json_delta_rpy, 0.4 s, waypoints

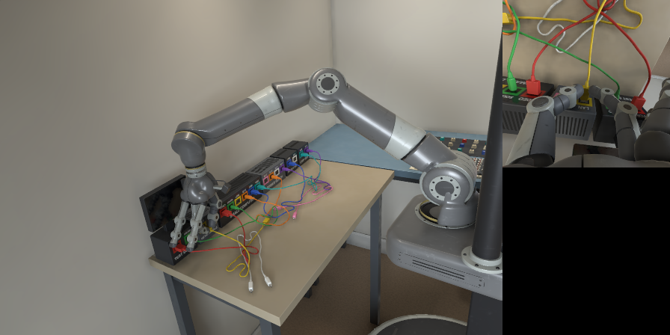R 628 345 68, -1 -1 -100, -19 98 -1, 8, tips 0 -17 175, 30 126 155, 0 14 178, -30 126 156. Base. Camera -143 940 653, 63 -67 -40, -76 -64 -13

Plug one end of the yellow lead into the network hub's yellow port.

{"arm": {"position": {"x": -1.5, "y": 0.0, "z": 1.3}, "rotation": {"roll": 0.2, "pitch": -0.4, "yaw": 0.2}, "grip": 0.07, "thumb": {"thumb_x": 0.0, "thumb_y": -2.1, "thumb_z": 0.2}, "index": {"index_x": 0.0, "index_y": 0.1, "index_z": -0.1}, "middle": {"middle_x": 0.0, "middle_y": 2.0, "middle_z": 0.3}, "ring": {"ring_x": 0.0, "ring_y": -0.9, "ring_z": 0.1}}, "base": {"forward": 0.1, "left": 0.0, "turn_left": 0.0}}
